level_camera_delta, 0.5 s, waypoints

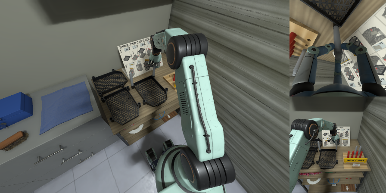R 86 536 700, 4 96 29, -61 -21 77, 19, tips 0 -17 147, 15 9 147, -15 9 146. Base. Camera 691, 0 82 57, 100 0 0

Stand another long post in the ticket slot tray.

R500501500500500500510t500495500i504503500m496502500
